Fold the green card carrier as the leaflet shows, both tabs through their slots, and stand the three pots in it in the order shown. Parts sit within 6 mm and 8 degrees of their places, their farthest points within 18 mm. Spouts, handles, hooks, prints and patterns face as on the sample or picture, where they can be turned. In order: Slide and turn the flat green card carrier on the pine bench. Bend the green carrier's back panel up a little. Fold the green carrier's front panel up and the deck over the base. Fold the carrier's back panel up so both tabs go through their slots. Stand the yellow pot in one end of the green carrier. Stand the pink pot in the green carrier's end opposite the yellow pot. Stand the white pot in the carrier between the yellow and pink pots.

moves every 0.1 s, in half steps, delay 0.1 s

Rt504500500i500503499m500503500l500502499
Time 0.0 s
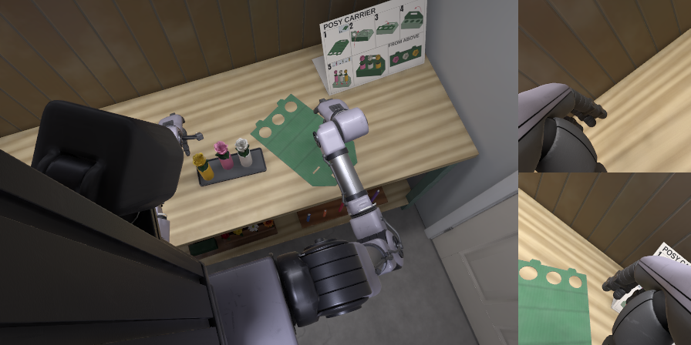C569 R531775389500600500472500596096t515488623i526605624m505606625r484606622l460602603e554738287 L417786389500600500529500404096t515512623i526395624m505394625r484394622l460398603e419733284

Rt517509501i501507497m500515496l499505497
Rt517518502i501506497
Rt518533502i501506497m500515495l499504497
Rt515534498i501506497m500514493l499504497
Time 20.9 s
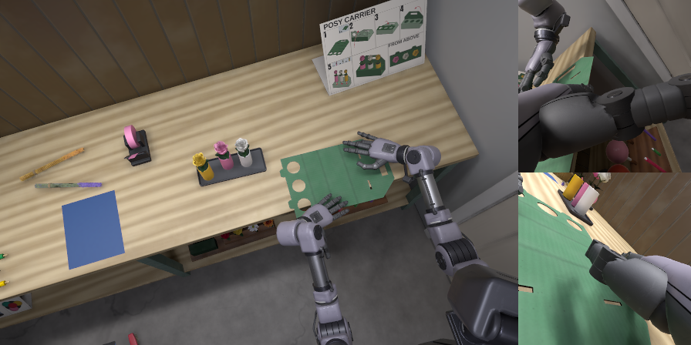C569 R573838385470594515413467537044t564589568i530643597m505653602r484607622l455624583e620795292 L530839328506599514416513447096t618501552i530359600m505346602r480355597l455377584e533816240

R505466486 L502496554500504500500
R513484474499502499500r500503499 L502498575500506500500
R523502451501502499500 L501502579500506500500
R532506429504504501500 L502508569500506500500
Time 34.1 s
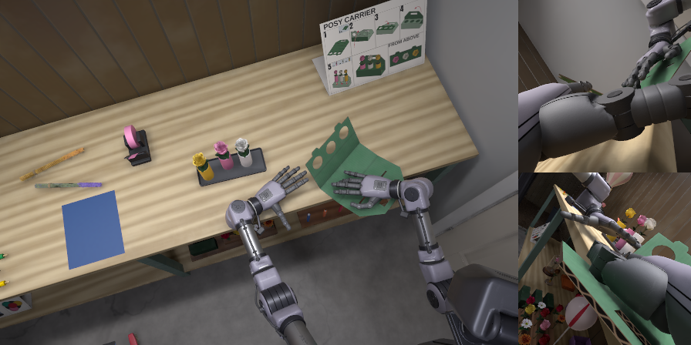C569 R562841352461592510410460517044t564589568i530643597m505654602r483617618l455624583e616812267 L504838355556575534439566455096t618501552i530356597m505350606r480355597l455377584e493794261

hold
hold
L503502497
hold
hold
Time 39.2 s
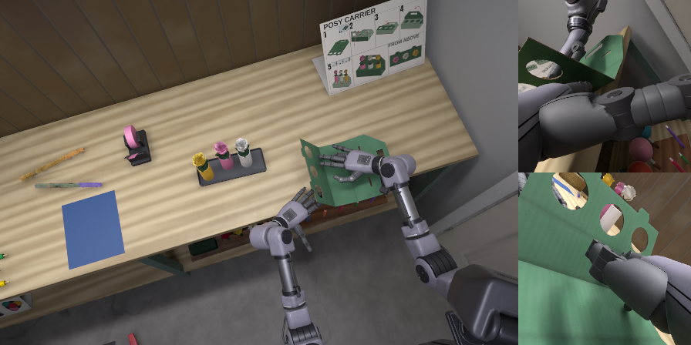C569 R552835373472595511410470532044t564589568i530643597m505654602r485598624l455624583e606797285 L513841335521595524428531438096t618501552i530356597m505349606r480355597l455377584e510816236

R530506446502484510500 L474476528508508485500
R536512440502482510500 L473474530509510484500
R524518459502488507500 L470474530509510484500
R512522481499494504500 L472474531509508484500
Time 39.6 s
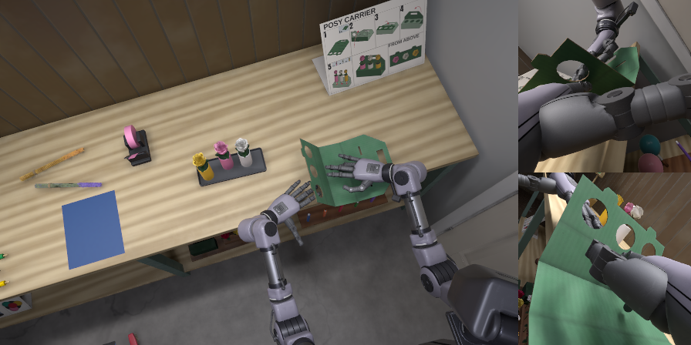C569 R558835363466593509409464522044t564589568i530643597m505654602r485597624l455624583e611805278 L508836341532591527428542445096t618501552i530356597m505349606r480355597l455377584e501811242

R504522493499496501500 L473476530508506485500
R503520497 L480482522505506488500
R505522494 L488488513504504493500
R505526491 L493494507503502497500
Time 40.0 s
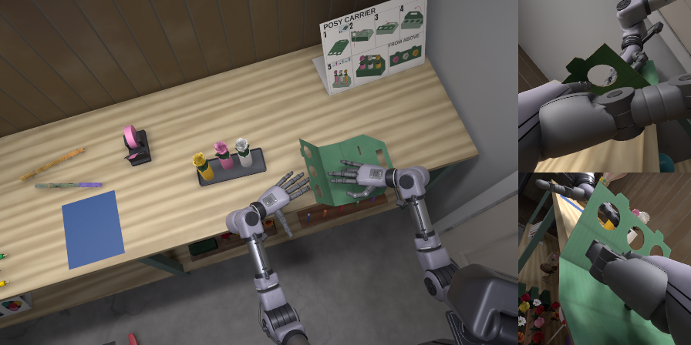C569 R560838361463593509409462519044t564589568i530643597m505654602r484601623l455624583e614807276 L503830347543585530430553452096t618501552i530356597m505349606r480355597l455377584e494804249

R505528488
R505530488 L499500499
R504526490496500496500
hold
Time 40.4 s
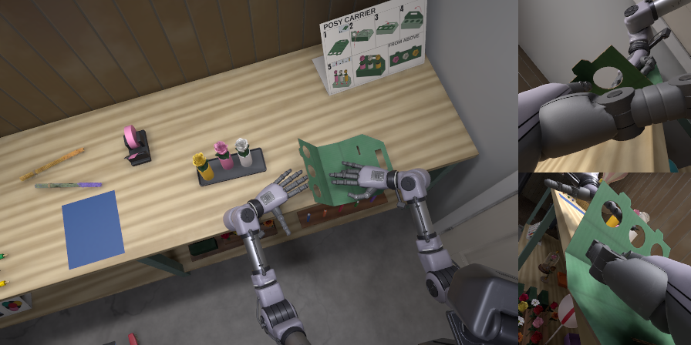C569 R561840360462592510410460519044t564589568i530643597m505654602r484610620l455624583e615808274 L502829348545584531430554453096t618501552i530356597m505349606r480355597l455377584e493802250

hold
hold
L514496499500500497500
L528490502503500494500
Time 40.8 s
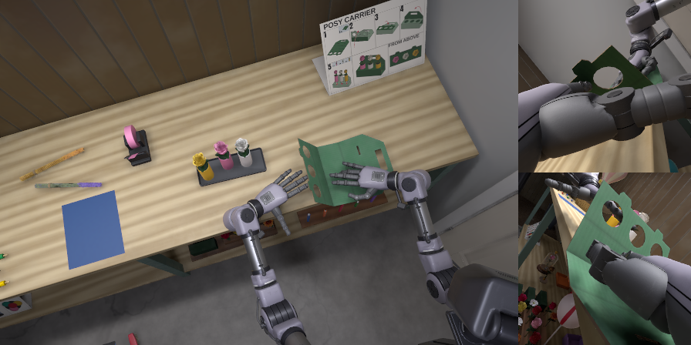C569 R561840360461591511410459519044t564589568i530643597m505654602r483611620l455624583e615809274 L502829348545584531430554453096t618501552i530356597m505349606r480355597l455377584e493802250

L544486505504502493500
L557484506504502493500
L563486509505500491500
L560492509505500491500
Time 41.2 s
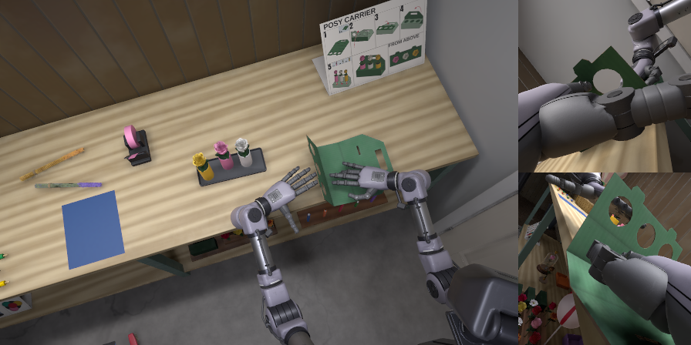C569 R561840360461591511411459519044t564589568i530643597m505654602r483611620l455624583e616809274 L511826350549581532433559455096t618501552i530356597m505349606r480355597l455377584e497804250

L554500509505500494500
L551504509505500494500
L549512509503500494500
L544516508501500496500
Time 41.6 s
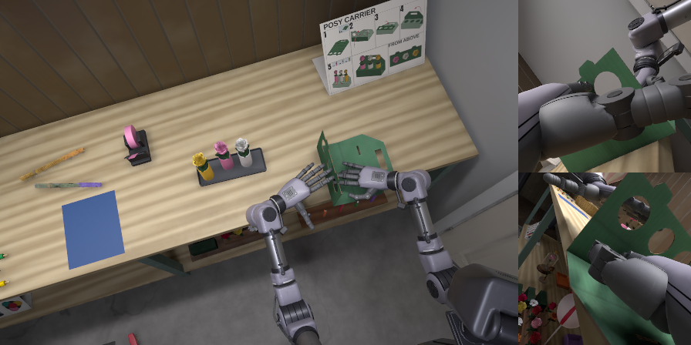C569 R561840360461591511410459519044t564589568i530643597m505654602r483611620l455624583e616809274 L524825353553577536436564457096t618501552i530356597m505349606r480355597l455377584e505807251

L538518505
L530520503
L516514501
hold
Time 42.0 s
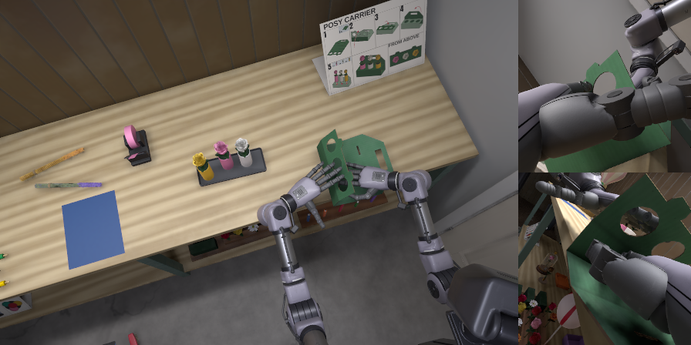C569 R561841360460591511411459519044t564589568i530643597m505653602r483612620l455624583e616809274 L532829355555575537438566458096t618501552i530356597m505349605r480355597l455377584e511808252

hold
Ri500500501 L507514498501500501500
Ri500499502 L514526499500500500500
L514534499
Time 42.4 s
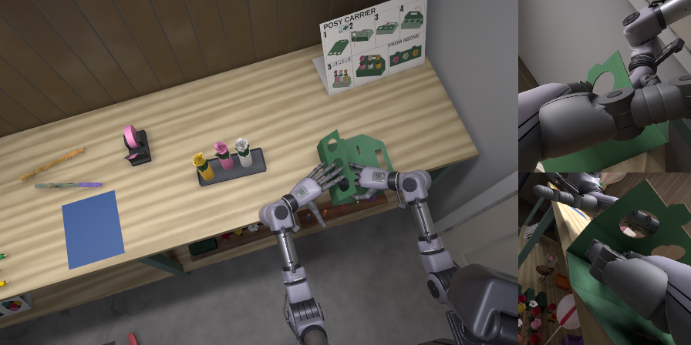C569 R561841360460591510411459519044t564589568i530643597m505653602r483612620l455624583e616809274 L533830355555575537438567458096t618501552i530356596m505348604r480355597l455377584e512808252

Ri500499500 L510534498497502500500
Ri500501499m500500499 L504532493493502499500
L501528490490500499500
L498526487493500502500
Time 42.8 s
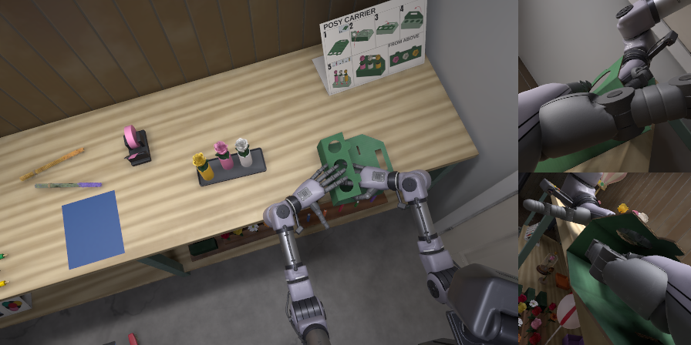C569 R561841360460591511411459519044t564589568i530642598m505653602r483611620l455624583e616809274 L536836355557574536439567457096t618501552i530355595m505347603r480355597l455377584e513808253

Ri500502497m500501499 L495524487
Ri501504494m500500501 L488520486i500501501m500502502
Rm500497504 L484518485
Rm500499502 Lm499503503
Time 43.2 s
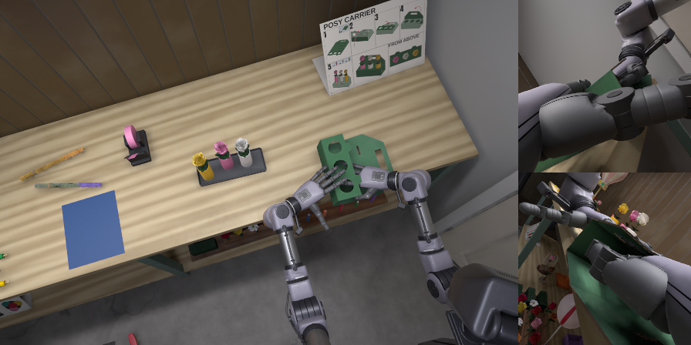C569 R561841360461591511411459518044t564589568i530643597m505654601r483611620l455624583e616809274 L536838355557574534440567456096t618501552i531354594m505344600r480354596l455377584e513808253

Lm499503503
Ri500502497m500503497 Lm499502502
Rm500503496 Lm499502502
Lm499502502
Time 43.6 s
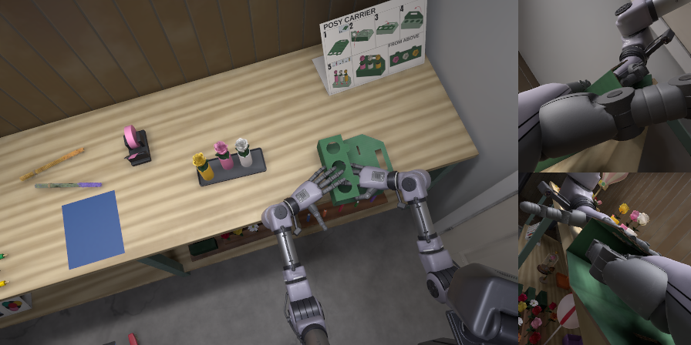C569 R561841360461591511410459518045t564589568i530644596m505654602r483611620l455624583e616809274 L534838354557574534440567456096t618501552i531354594m505345600r480354596l455377584e512808252

Rm500502496 L497520489497500497500m499502502
Rm500500499 L497520489498500493500m499502502
Rm500498501 Lm499502502
Rm500496505 Lm499502502
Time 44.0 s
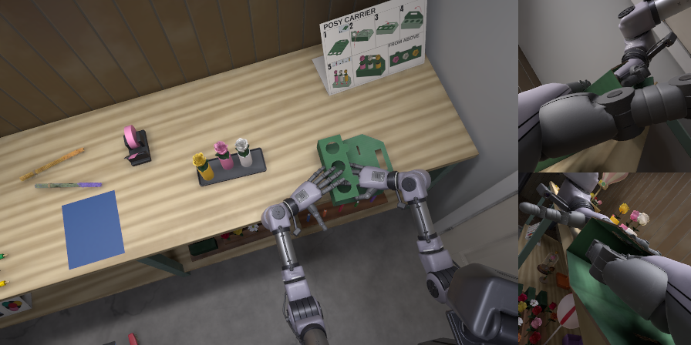C569 R561840360461591511410459518045t564589568i530644596m505655599r483611620l455624583e616809274 L534838354560572535443570457096t618501552i531354594m505345600r480354596l455377584e511808253

Rm500496506 Lm499502502
Rm500496506 Lm499502502
Rt499500500m500498503r501490503 Lm499502502
Rt499502501r501491503 Lm499502502
